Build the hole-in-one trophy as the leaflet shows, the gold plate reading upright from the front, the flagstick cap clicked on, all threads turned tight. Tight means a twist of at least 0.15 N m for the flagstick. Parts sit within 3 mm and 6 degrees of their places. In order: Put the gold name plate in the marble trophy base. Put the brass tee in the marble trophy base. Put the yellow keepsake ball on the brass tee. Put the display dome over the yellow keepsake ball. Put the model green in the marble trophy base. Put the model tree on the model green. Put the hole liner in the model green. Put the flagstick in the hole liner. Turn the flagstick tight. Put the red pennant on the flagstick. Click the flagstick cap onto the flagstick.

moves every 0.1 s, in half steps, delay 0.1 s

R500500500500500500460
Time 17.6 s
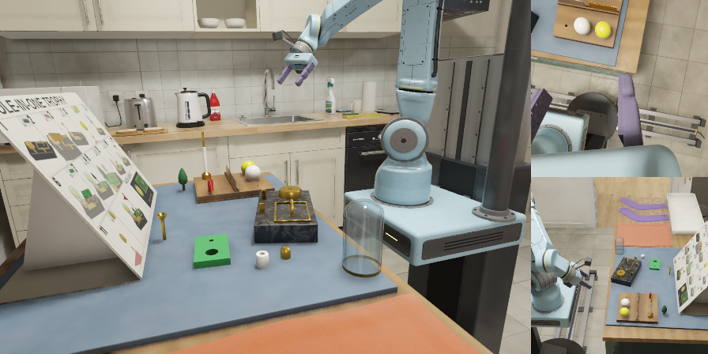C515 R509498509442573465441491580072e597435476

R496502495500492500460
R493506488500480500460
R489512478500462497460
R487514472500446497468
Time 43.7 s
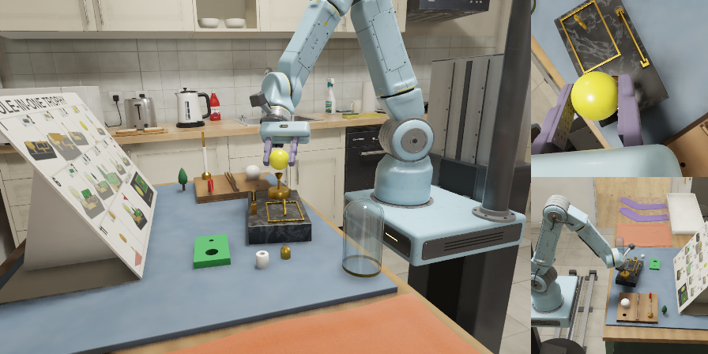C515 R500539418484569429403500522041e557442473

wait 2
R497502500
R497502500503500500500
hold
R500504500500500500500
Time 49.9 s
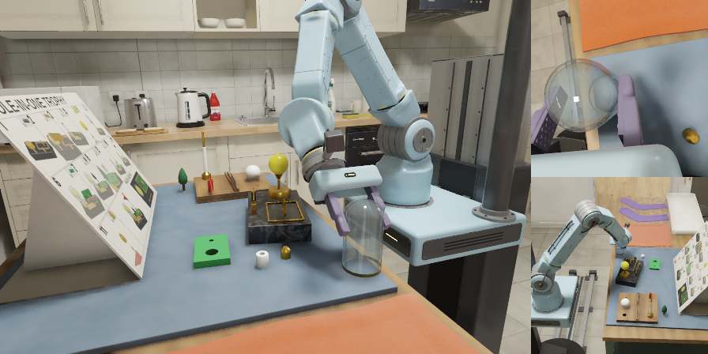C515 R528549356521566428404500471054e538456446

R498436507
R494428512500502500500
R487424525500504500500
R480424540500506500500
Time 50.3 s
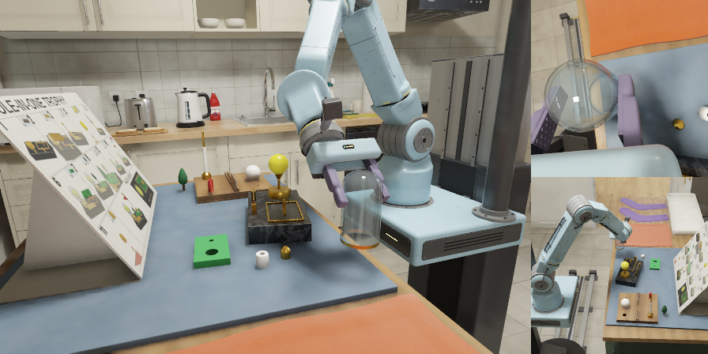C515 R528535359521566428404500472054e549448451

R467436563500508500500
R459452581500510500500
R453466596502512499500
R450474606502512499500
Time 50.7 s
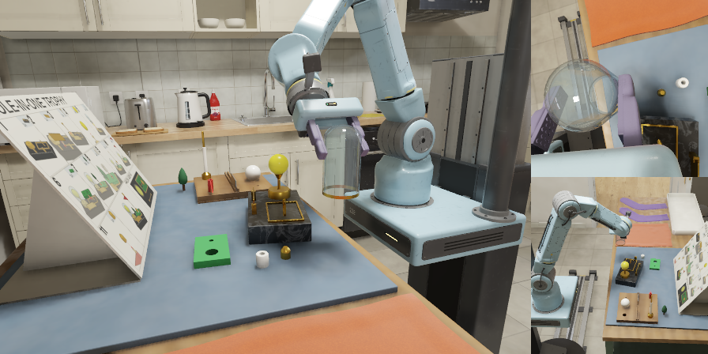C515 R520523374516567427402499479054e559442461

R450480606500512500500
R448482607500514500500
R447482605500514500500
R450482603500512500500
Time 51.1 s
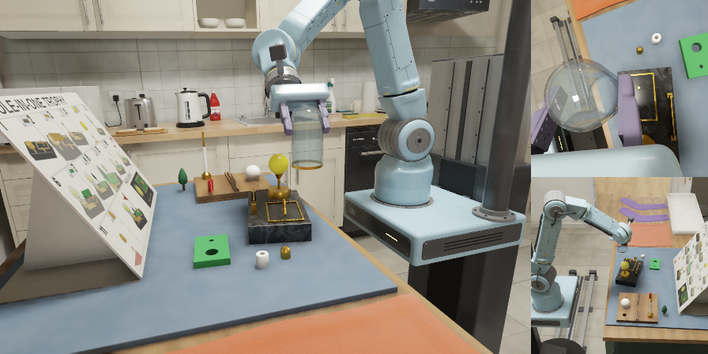C515 R509518396509567426401500488054e564440469

R453484596500512500500
R460490580500510500500
R474510552500506500500
R489526521
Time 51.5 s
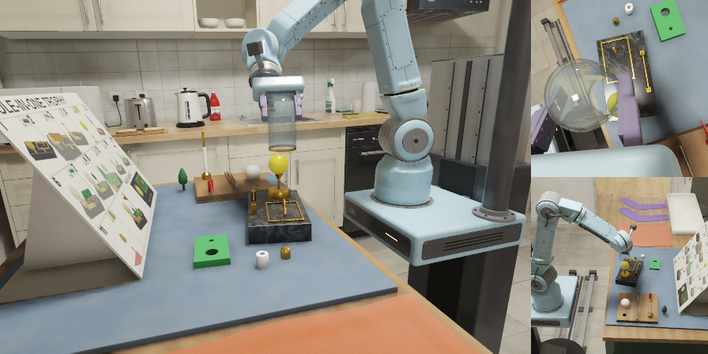C515 R499516416503567425400500496054e564439473

R498522501
hold
hold
R500500500
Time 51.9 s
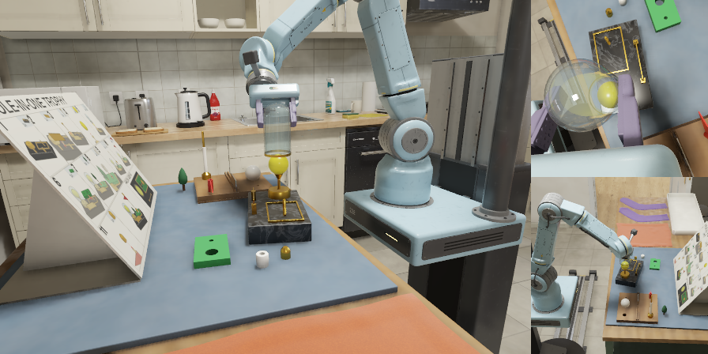C515 R499519416502567426400500497054e563440473

R500502500
R501516502
R501534502499500498500
R501546502
R500552500
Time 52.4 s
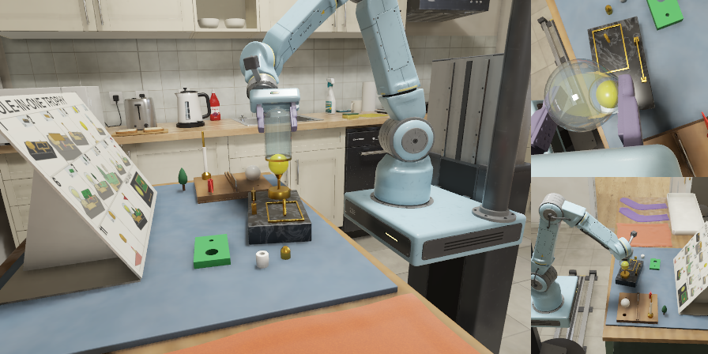C515 R499524417503566425400500497054e559441473

R502554499
R500552500
R501544502
R501532502
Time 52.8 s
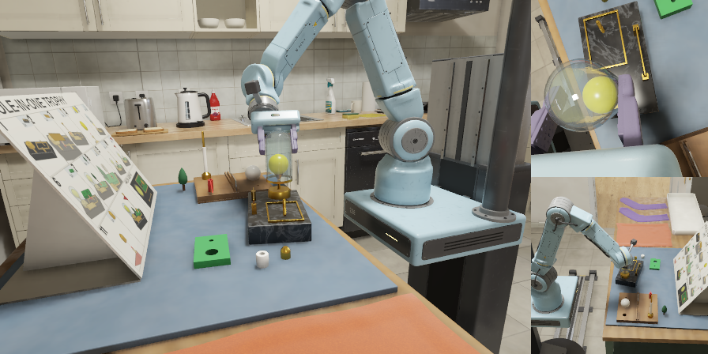C515 R499535417503566425400500496054e551444473

R501522502e482506506
R500518500e485506506
R500516500502500499500e487506502
R502514499
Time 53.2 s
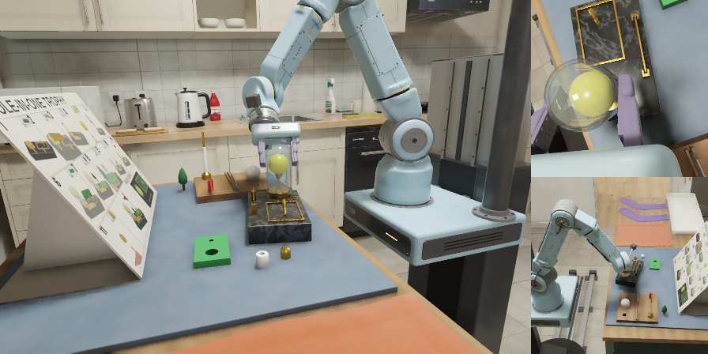C515 R499540417503566425400500497054e548446474

hold
R501502502
hold
hold
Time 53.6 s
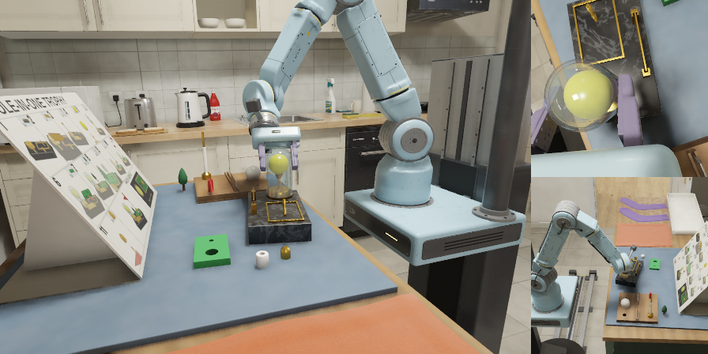C515 R499541417502566425400500497054e547446474

R500502500502500499510
R498500501
hold
hold
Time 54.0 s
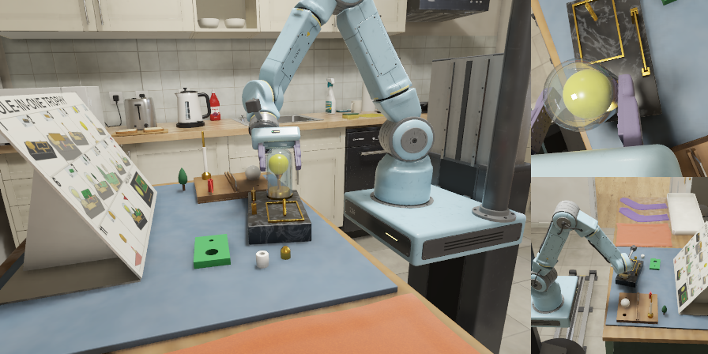C515 R499541417503567426400500497065e547446474

R499500498
hold
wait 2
R498498501
R498494507
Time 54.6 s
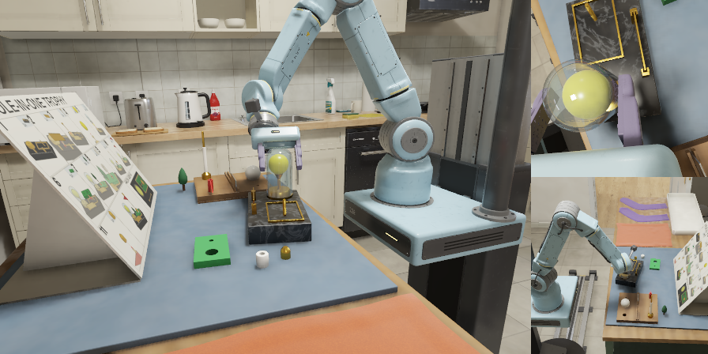C515 R498541417503567426400501497065e547446474

R496482521
R497464532500498500500
R499440531500490500500
R499426518501478502506
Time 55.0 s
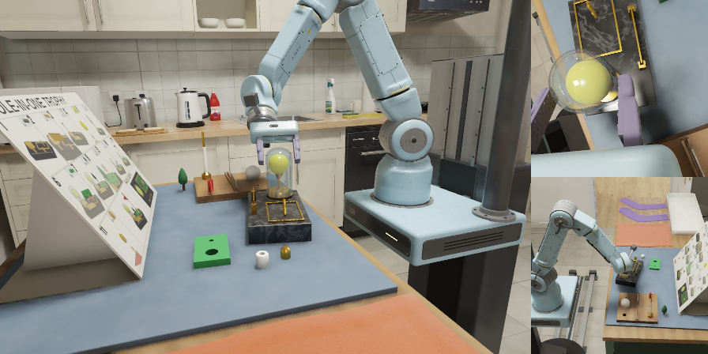C515 R498535422504567426400501495065e552443475

R498448491504460502500
R499476468506442501500
R499494458507432502500
R500500460508430504500
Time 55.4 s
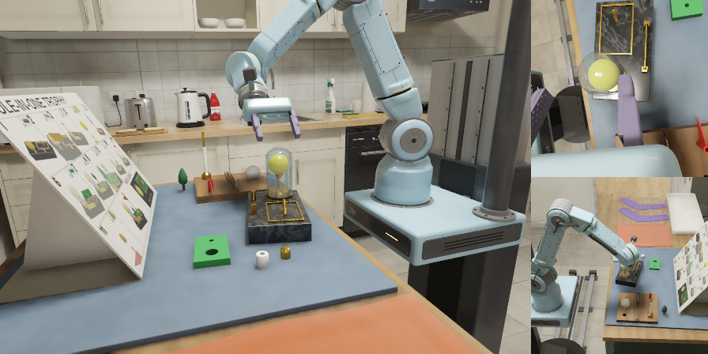C515 R498526419527569433408500462071e546446474

R499504463506432505500
R495506461505430504500
R497508462505430506500
R497508462505432506500
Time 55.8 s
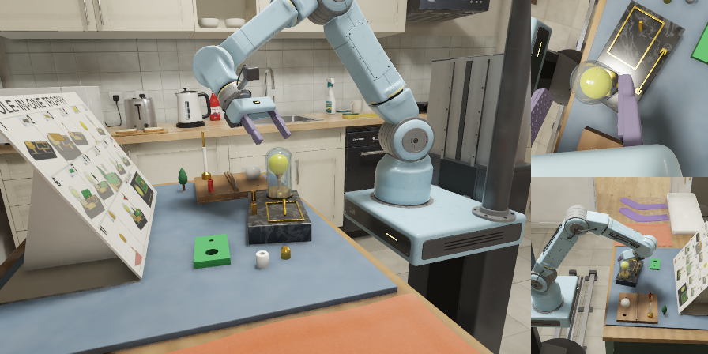C515 R497527410556574463445499417071e532455467

R495508464503434508500
R492508463503432508500
R493508465500432507500
R493508465500432507500
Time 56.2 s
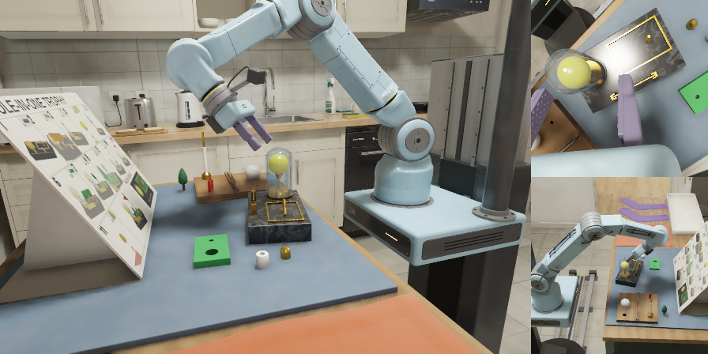C515 R496528403562578491486500401071e522465457

R491510464499430508500
R489508463499430508500
R488508464499432508500
R487508462496432508500
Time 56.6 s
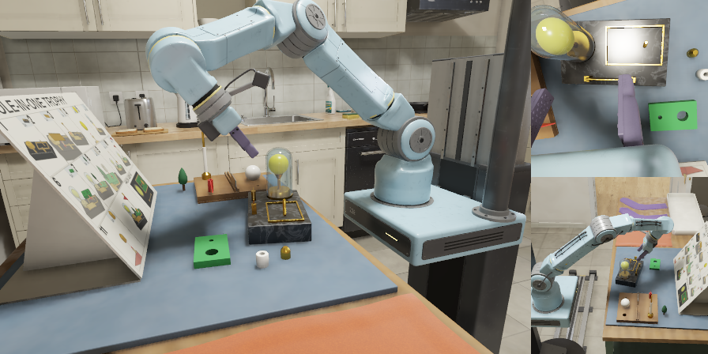C515 R494530394552582524543499410071e519474443

R487508462496432508500
R485508461496430508500
R487508460495432506500
R485510461494432505500
